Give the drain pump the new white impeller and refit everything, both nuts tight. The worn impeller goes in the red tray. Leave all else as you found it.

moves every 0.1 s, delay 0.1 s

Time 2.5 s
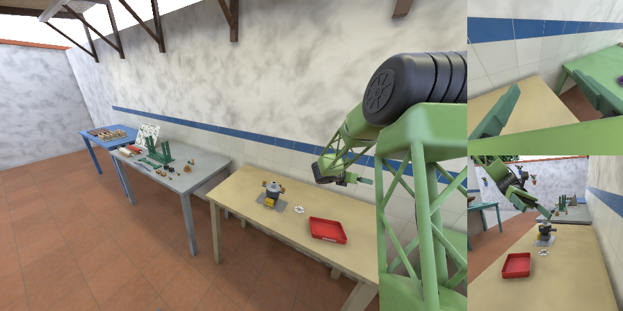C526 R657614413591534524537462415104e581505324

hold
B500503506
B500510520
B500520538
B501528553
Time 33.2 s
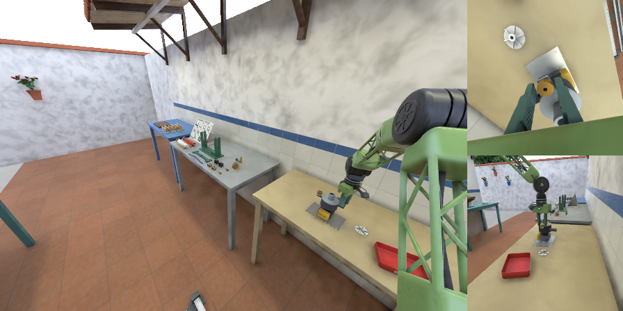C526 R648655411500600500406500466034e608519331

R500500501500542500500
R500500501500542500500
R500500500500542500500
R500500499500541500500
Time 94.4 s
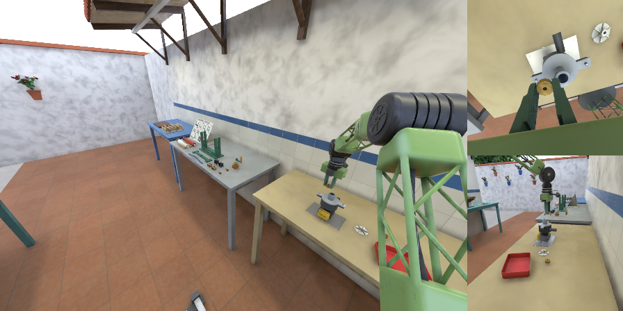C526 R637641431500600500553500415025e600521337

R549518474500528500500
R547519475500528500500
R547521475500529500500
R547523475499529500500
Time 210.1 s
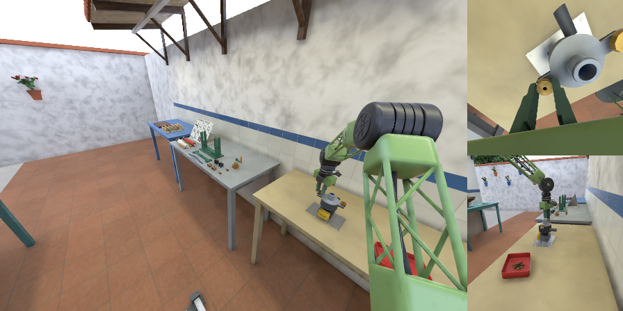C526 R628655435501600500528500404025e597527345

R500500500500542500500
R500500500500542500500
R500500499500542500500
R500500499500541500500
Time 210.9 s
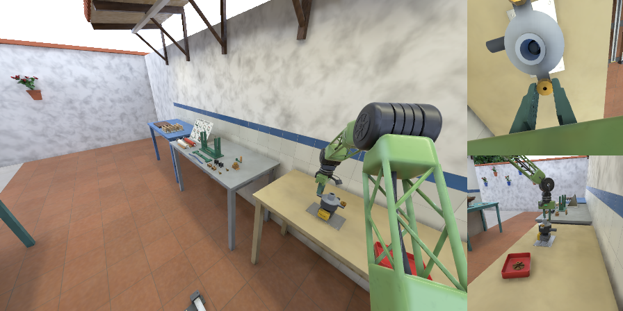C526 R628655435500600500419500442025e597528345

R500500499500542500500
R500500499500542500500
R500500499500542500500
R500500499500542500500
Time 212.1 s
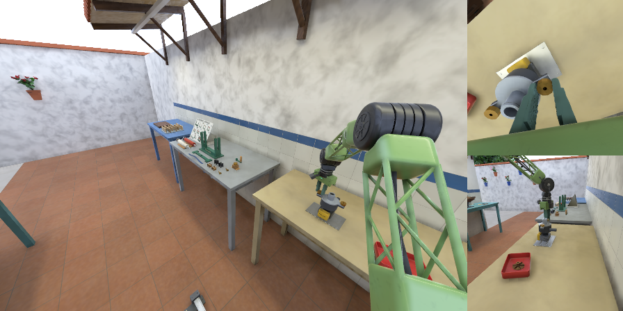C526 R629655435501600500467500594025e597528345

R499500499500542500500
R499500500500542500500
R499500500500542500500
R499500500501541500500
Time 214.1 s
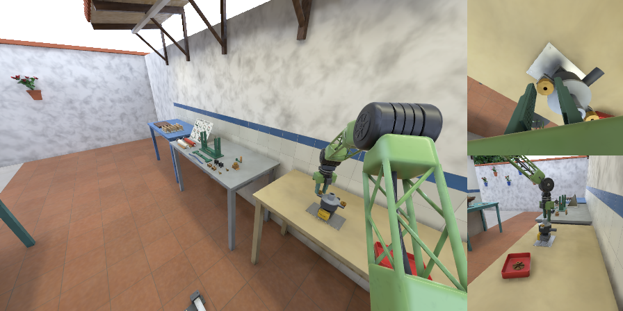C526 R628655435500600500599500513034e597527345

R500500500500459500500
R500500500500459500500
R500501500500458500500
R499500500500458500500
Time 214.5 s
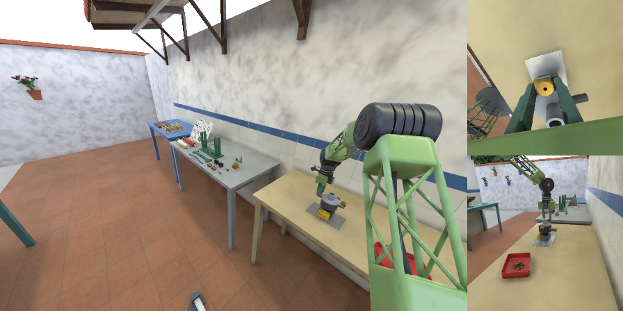C526 R629656435500600500573500568034e597528345

R500500500500458500500
R500500500500458500500
R500499500500458500500
R500500500500459500500
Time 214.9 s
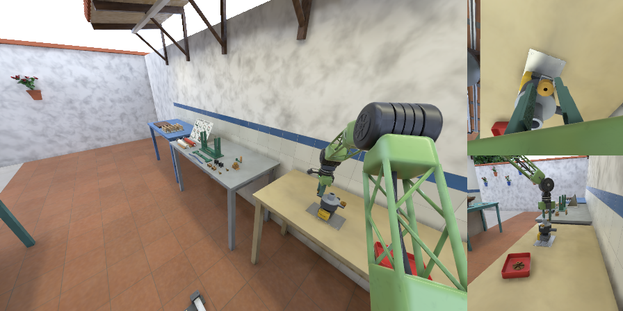C526 R628656435500600500520500598034e597527345

R500500500499459500500
R500500500499458500500
R500500500500458500500
R500500500500458500500
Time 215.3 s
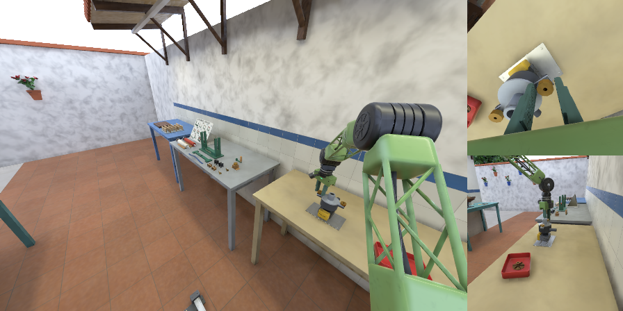C526 R628655435500600500460501592034e597527345

R500500500500458500500
R500501500500459500500
R500500500500459500500
R500500500500458500500
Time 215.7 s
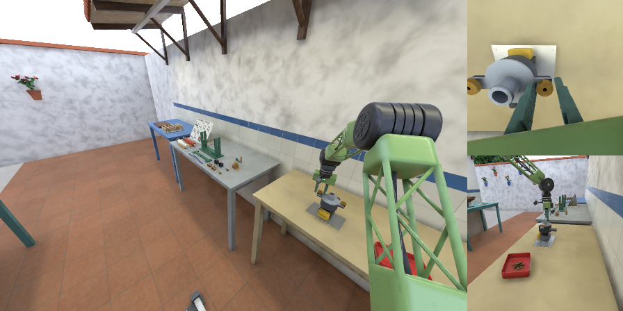C526 R628656435501600500414500552034e597527345

R500500500499458500500
R500500500499458500500
R500500500500458500500
R500500500500459500500
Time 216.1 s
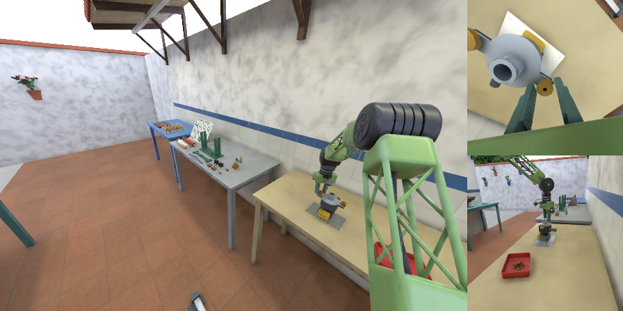C526 R628655435501600500400501492034e597528345

R500499500500459500500
R500500500500458500500
R500500500500458500500
R500500500500458500500
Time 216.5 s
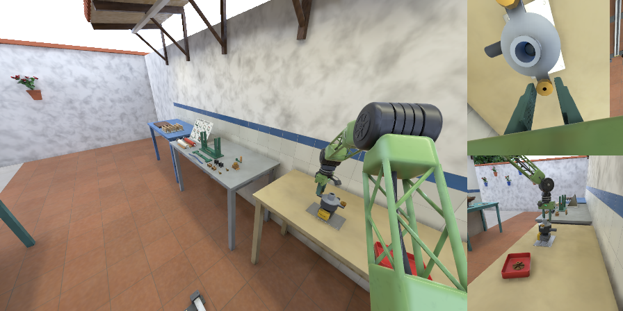C526 R628655435501600500423500436034e597527345

R500501500499458500500
R500500500499458500500
R500500500500459500500
R500500500500459500500
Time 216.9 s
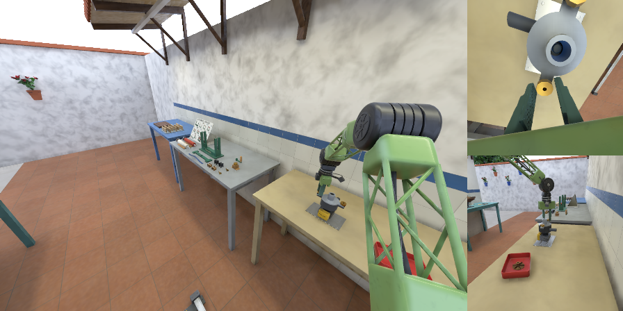C526 R628656435501600499475500403034e597528345

R500500500500458500500
R500500500500458500500
R500499500500460500500
R500500500500470500500
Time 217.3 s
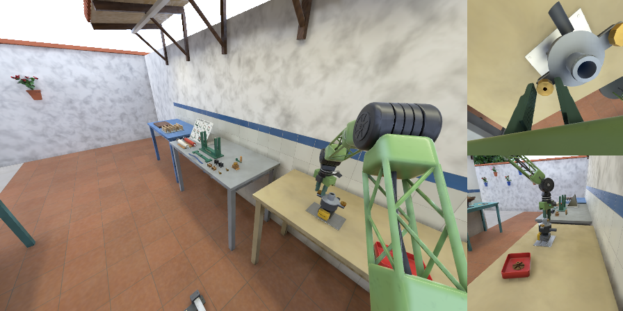C526 R628656435501600500535500406034e597527345

R500501500500481500500
R500500500500491500500
hold
hold
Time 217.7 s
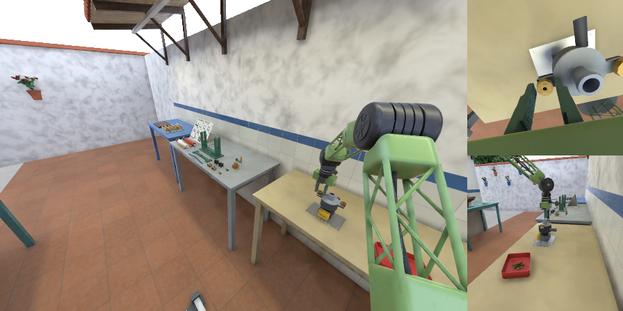C526 R628655435501600500563500422034e597527345

R500500500500501500488
hold
hold
hold
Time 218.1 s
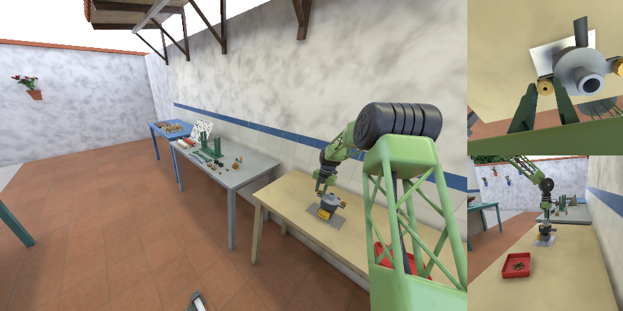C526 R628655435501600500562500422026e597527345

hold
R500500500500500500496
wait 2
R500500500500517500500
R500500500500534500500
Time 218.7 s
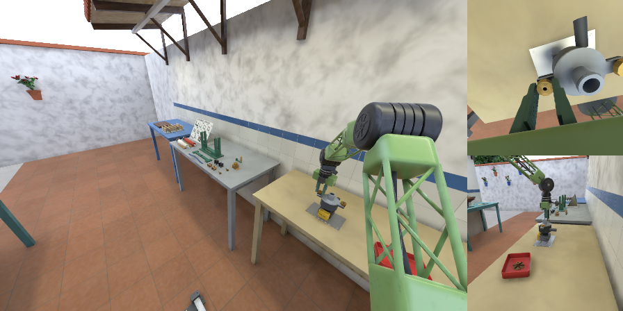C526 R628656435501600500560500420025e597527345

R500500500500541500500
R500500500500541500500
R500500500500542500500
R500500500500542500500
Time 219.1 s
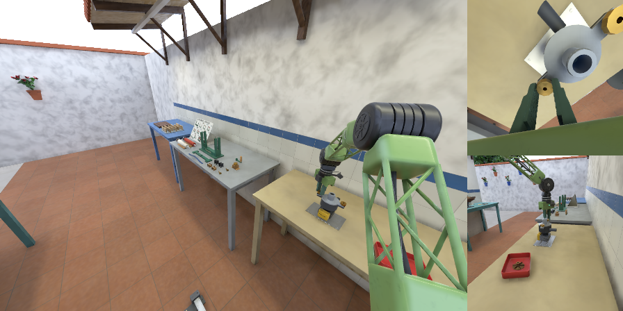C526 R628656435501600500505500400025e597528345

R500500500500542500500
R500500500500542500500
R500500499500542500500
R500500499500541500500
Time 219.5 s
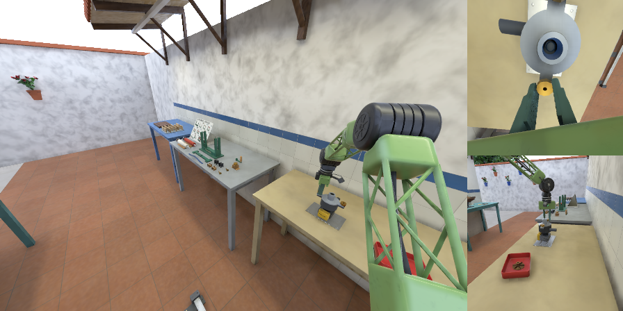C526 R628656435500600499446500416025e597528345

R500500499500541500500
R500500499500542500500
R500500499500542500500
R500500499500542499500
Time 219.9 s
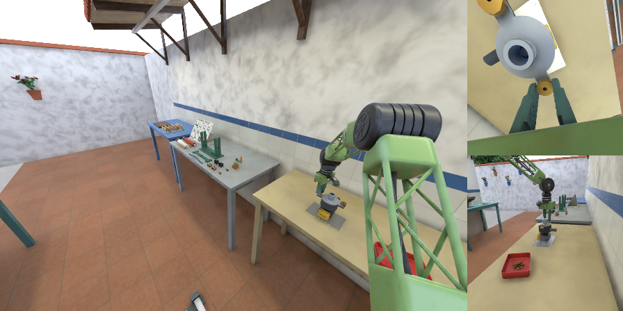C526 R628656435500600499407500462025e597528345

R500500499500542499500
R500500499500542500500
R500500499500542500500
R500500499500542500500
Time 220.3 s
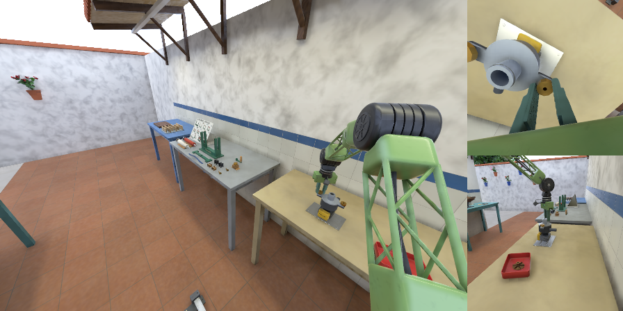C526 R629656435500600500403500523025e597528345

R499500499500542500500
R499500499500542500500
R499500499500541499500
R500500499500541499500
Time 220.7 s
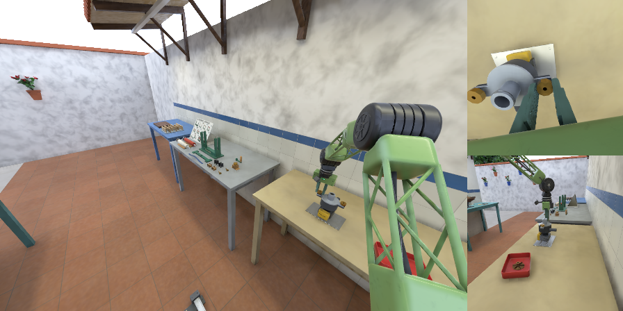C526 R629656435500600500434500575025e597528345

R499500499500542500500
R499500499500542500500
R499500499500542500500
R499500499500542500500
